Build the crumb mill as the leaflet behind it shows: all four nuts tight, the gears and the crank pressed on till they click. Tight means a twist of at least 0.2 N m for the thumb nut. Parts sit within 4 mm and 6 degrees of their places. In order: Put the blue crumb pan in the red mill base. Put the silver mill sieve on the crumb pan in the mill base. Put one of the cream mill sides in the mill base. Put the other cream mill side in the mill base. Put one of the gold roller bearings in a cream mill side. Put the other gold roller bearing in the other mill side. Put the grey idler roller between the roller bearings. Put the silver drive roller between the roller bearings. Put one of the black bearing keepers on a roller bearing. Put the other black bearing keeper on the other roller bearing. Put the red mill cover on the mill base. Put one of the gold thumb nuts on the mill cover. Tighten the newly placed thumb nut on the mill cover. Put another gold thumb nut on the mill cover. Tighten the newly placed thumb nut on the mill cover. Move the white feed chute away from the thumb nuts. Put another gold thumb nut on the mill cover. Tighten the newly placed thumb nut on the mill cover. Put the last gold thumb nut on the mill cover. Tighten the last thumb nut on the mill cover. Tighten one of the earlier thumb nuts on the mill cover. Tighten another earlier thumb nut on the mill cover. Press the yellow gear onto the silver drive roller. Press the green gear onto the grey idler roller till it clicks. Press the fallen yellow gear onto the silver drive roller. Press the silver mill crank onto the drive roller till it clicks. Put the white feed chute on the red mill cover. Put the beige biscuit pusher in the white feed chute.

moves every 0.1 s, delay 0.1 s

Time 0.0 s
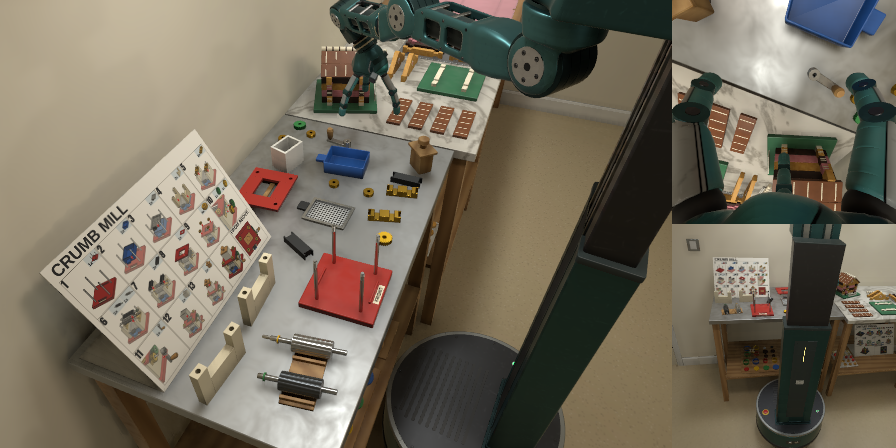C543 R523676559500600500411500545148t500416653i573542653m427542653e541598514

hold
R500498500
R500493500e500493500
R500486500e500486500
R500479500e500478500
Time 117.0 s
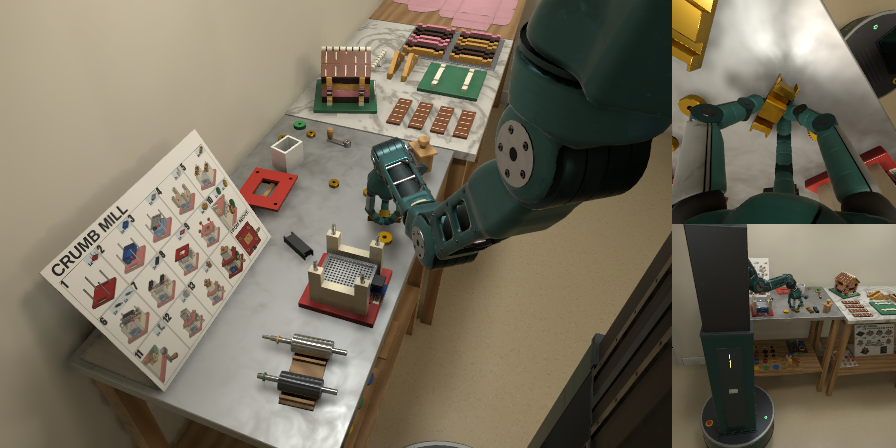C543 R531703472500600500491500400015t500466652i505503653m494504652e546638391

Rt500514496
Rm516491489
hold
R500499500
R500497500
R500492500
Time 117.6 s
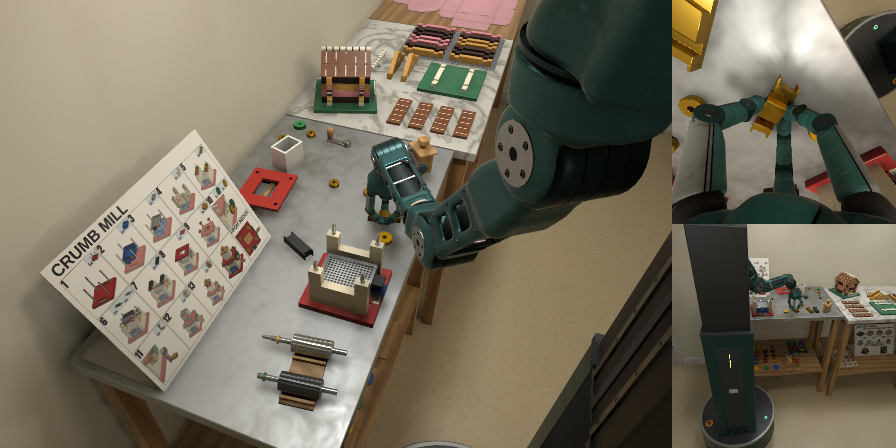C543 R531703472500600500491500400015t500466652i505503653m494504652e546638391

R500486500
R500479499
R499472499
R495472492499502501500
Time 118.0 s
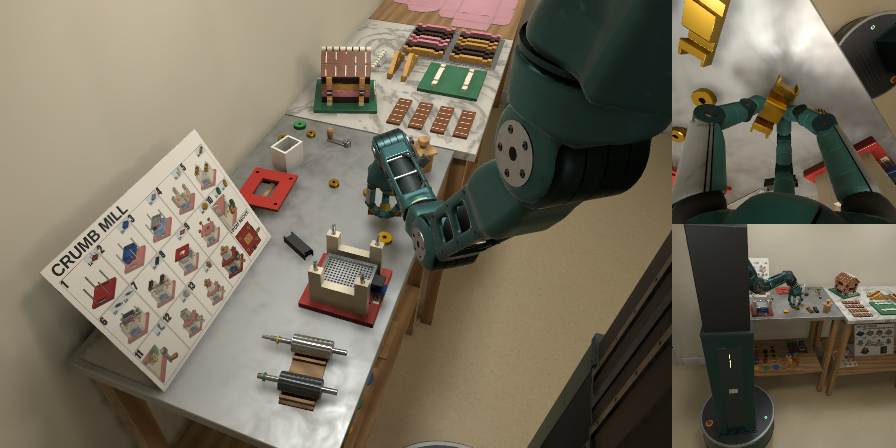C543 R531694472500600501491501400015t500466652i505503653m494504652e546638390

R488479480499505501500
R483483470499508501500
R480480467499511500500
R480476466500513499500
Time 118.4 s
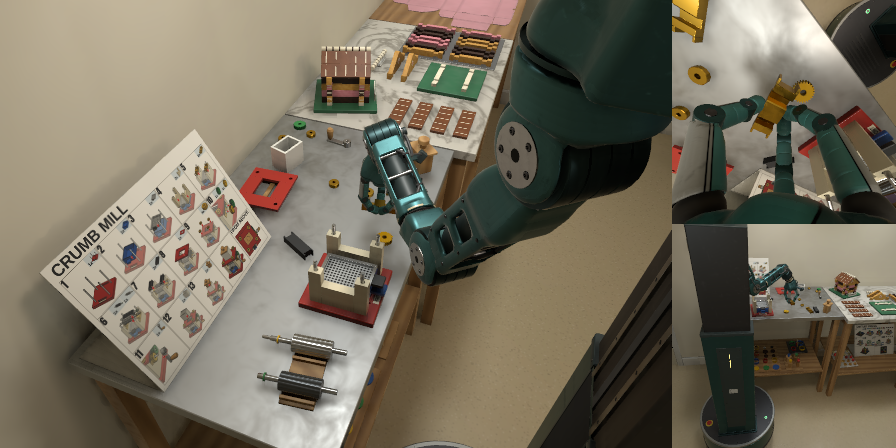C543 R524685460499600500480499402015t500466652i505503653m494504652e544641383

R480475465500513499500
R482478464500510499500
R483482464500507500500
R485486465500504500500
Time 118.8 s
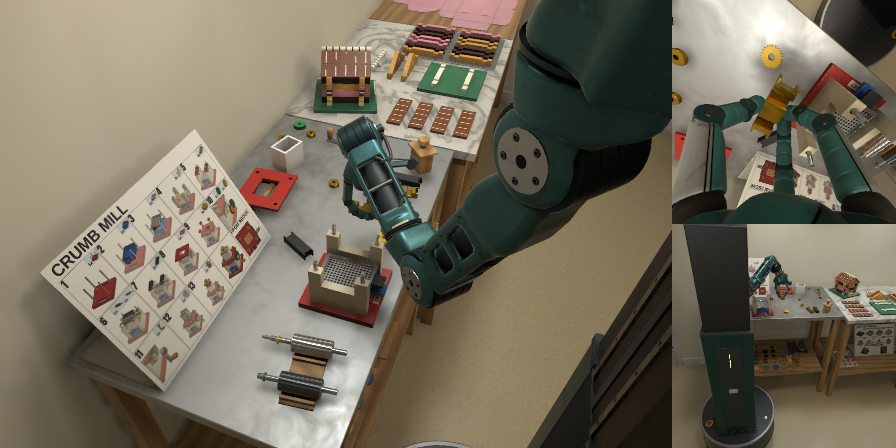C543 R516676445499600501465501406015t500466652i505503653m494504652e541644375

R488490468
R491494472
R493498475499498500500
R495499480499497500500
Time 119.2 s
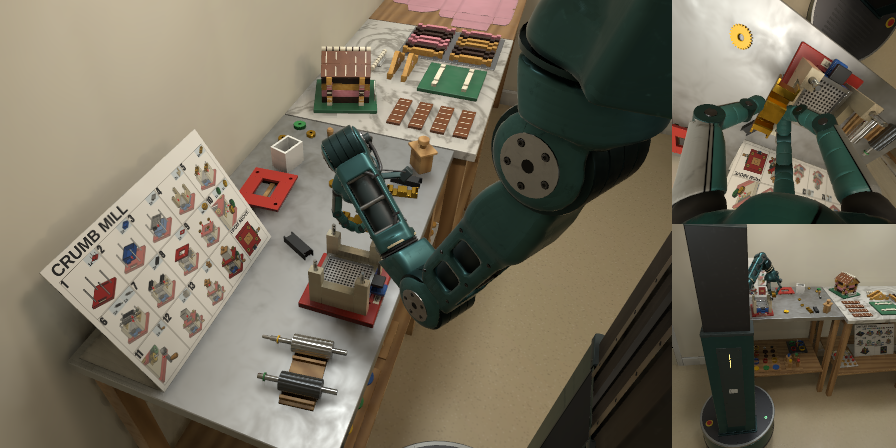C543 R512673432500600501465501406015t500466652i505503653m494504652e542646368

R497500484499497500500
R498500490499498500500
R499500496
hold
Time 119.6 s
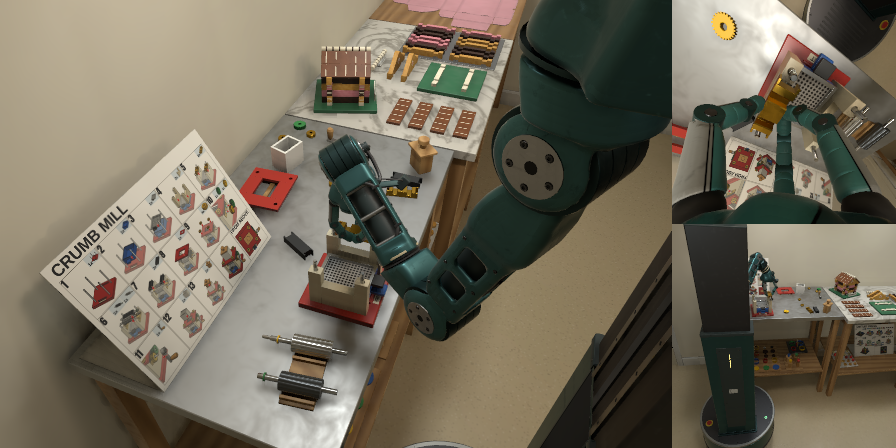C543 R511673428500600500468500405015t500466652i505503653m494504652e543647366

hold
hold
hold
R500501500500500499500
R499503501
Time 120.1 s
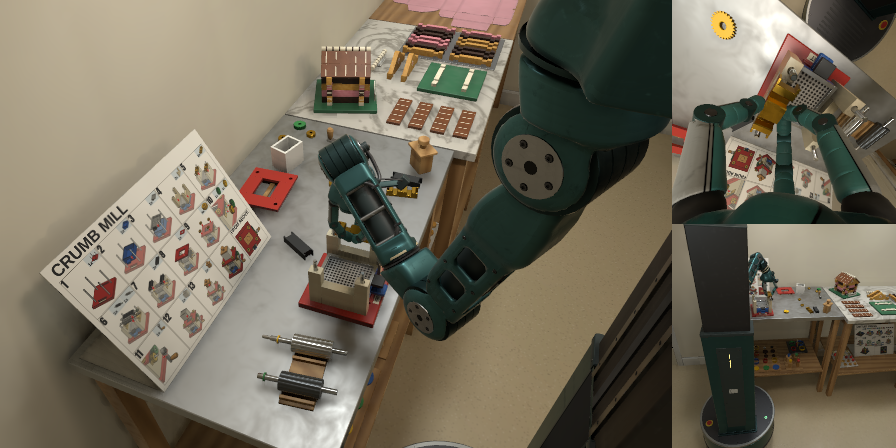C543 R511674428500600500468500405015t500466652i505503653m494504652e542647366

R499502501501499499500
hold
R500501500
R500502500
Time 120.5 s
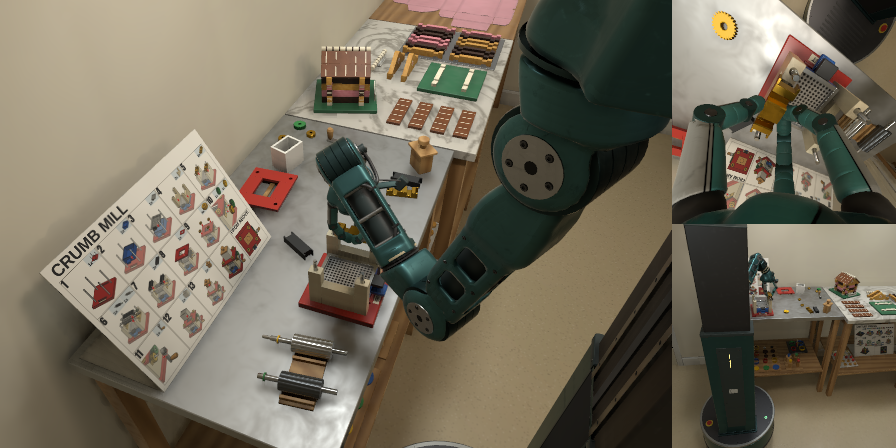C543 R511675428501600501469501405015t500466652i505503653m494504652e542647366

hold
hold
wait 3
R500499499499501498500
R499499499499501496500
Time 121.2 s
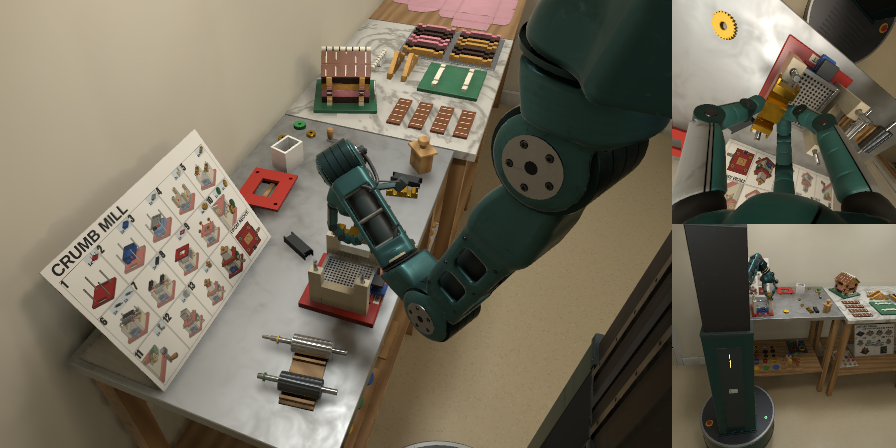C543 R511675428502600500468500405015t500466652i505503653m494504652e542647366

R499499500499501495500
R500499500499501495500
R500499500499500497500
hold
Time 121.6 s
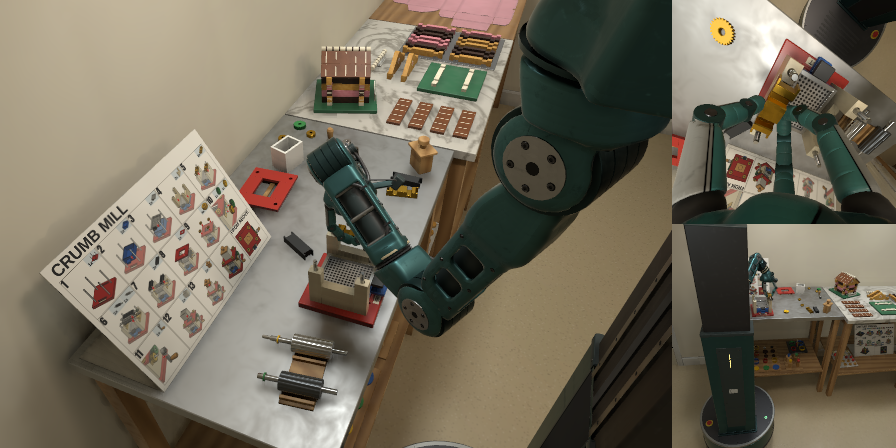C543 R511675428508600498467501406015t500466652i505503653m494504652e540646367

R500502500
R500504500
R499502500
R498500500
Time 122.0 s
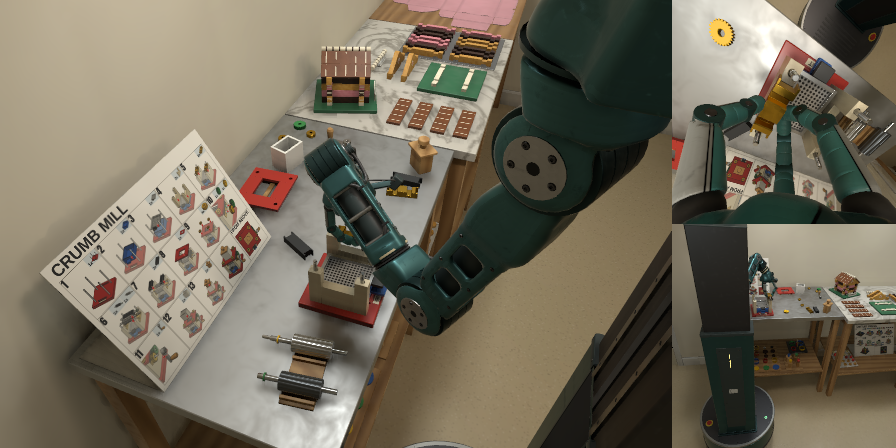C543 R511676428509600498468501405015t500466652i505503653m494504652e540646367

hold
hold
R500500500501500502500
R501501500502500504500
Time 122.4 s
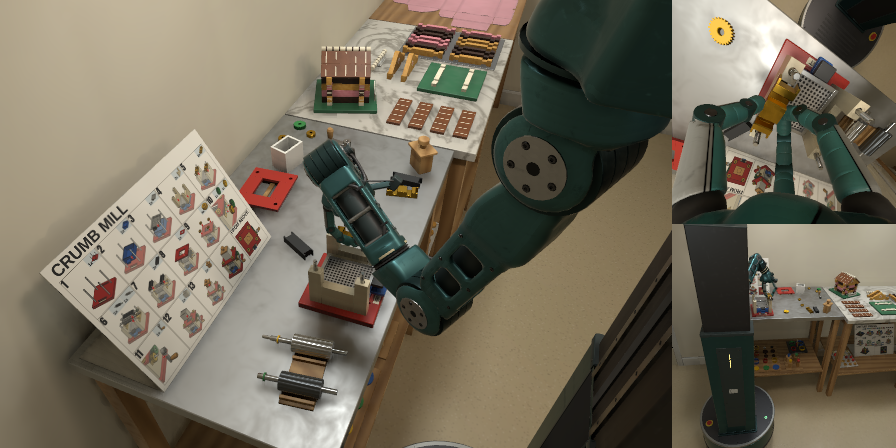C543 R511676428508600498468501405015t500466652i505503653m494504652e540646367

R501501499502500505500
R501501499502500505500
R501501500501500504500
hold
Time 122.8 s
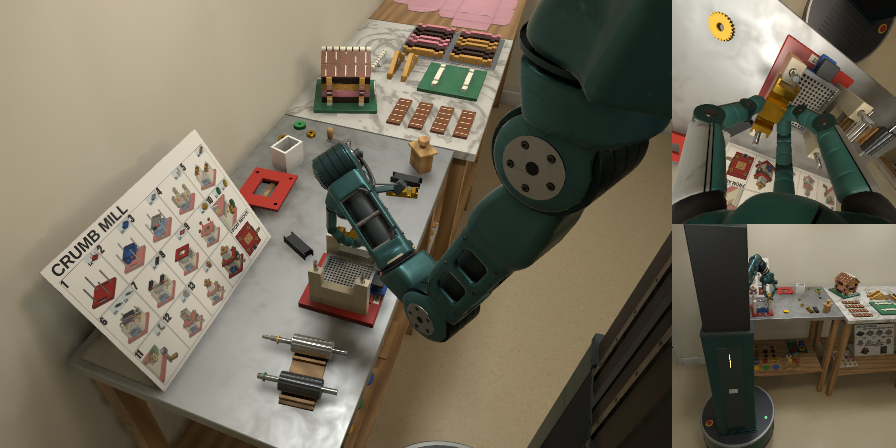C543 R511677428500600501467501405015t500466652i505503653m494504652e543647365

hold
hold
hold
R500505499
R500510499
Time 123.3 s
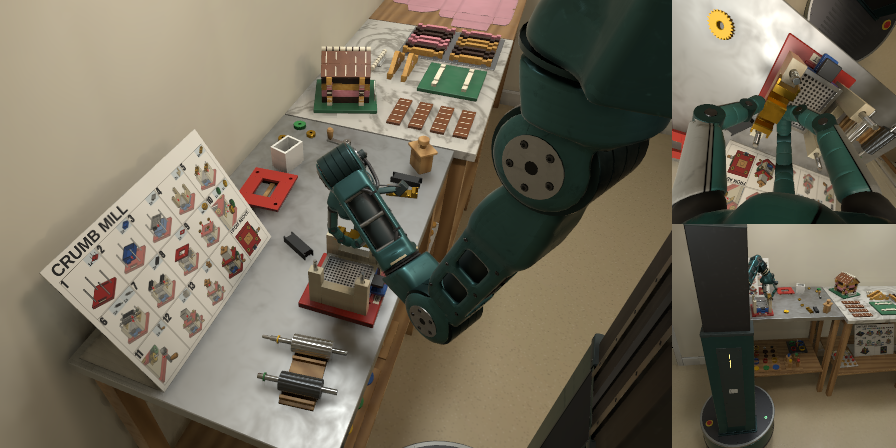C543 R511677428500600501467501405015t500466652i505503653m494504652e543647364

R500512500
R500512500
R500512500
R500510500
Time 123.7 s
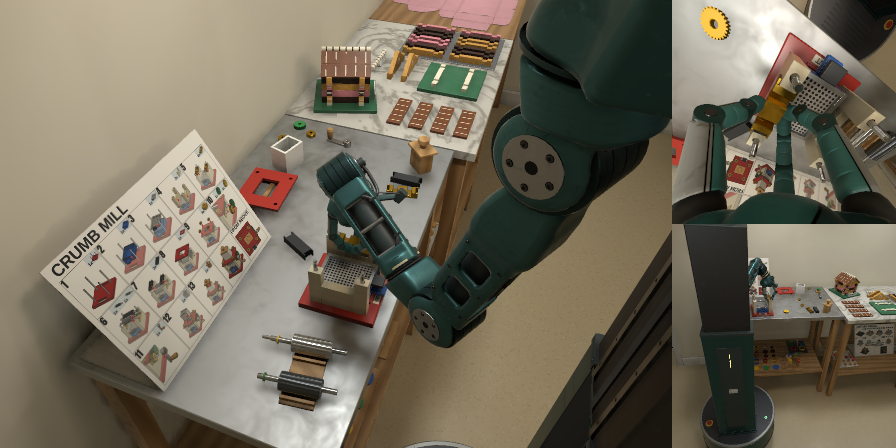C543 R511684428500600501467501405015t500466652i505503653m494504652e545648363

R500505500
hold
hold
R500501500t500507498i490494494m508495495
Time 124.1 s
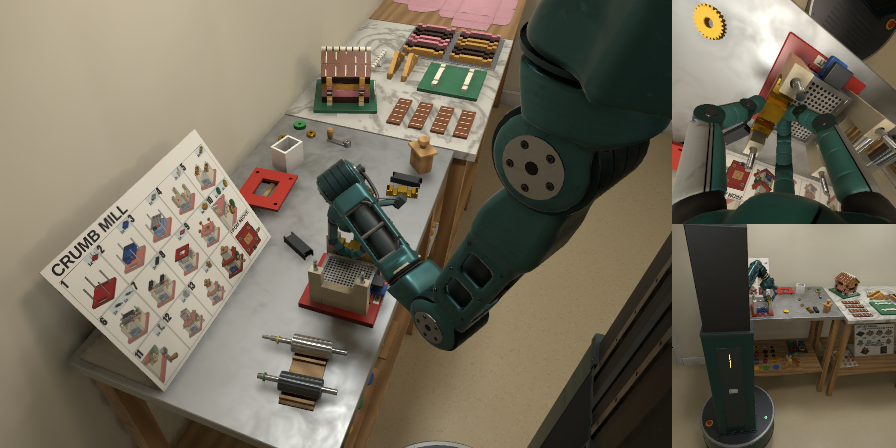C543 R511685428500600501467501405015t500466652i505503653m494504652e545648362

Rt500501500i499500500m501500500
Rt500499500i501500500m499500500
Rt500499500i501501500m499501500
Rt500498499i502501499m498501499
Rt500498499i502501499m498501499
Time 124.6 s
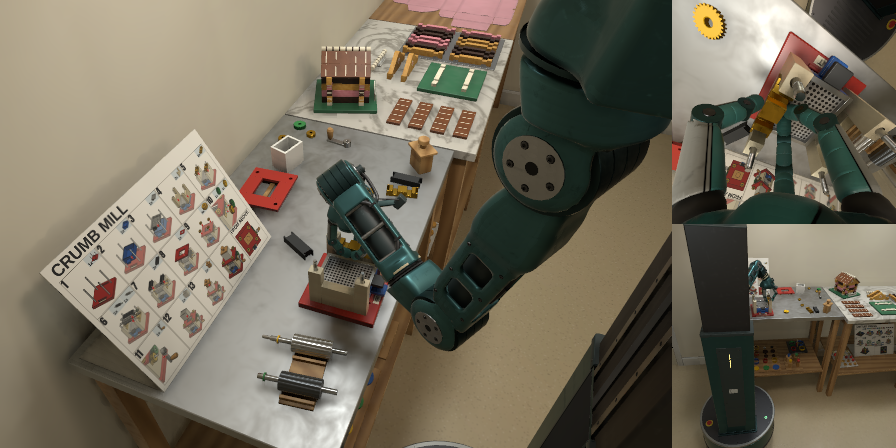C543 R511685428500600501467501405020t500464652i507504653m492505652e545648362

Rt500492500i511507499m489506500
Rt500487500i523513498m480512500
Rt500488500i526515499m478513500
Rt500494500i517510500m484509500
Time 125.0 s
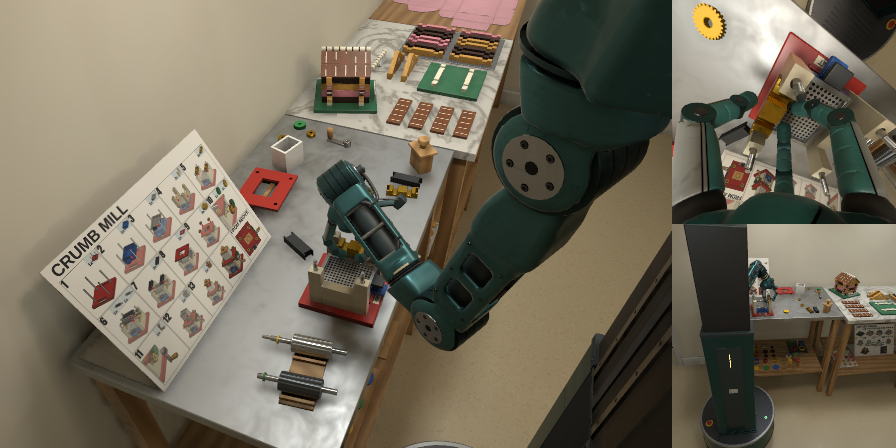C543 R511685428500600501467501405055t500452652i526515652m475514652e545648362

Rt500500501
Rt500503501
Rt500504500
Rt500504500i500500501
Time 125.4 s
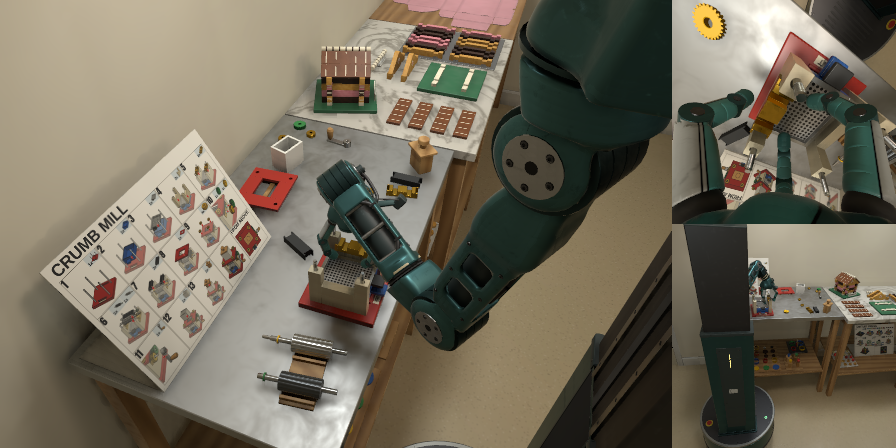C543 R511685428500600501467501405066t500453653i533519652m467519652e545648362

Rt500504499
Rt500504499
Rt500505500
Rt500505500
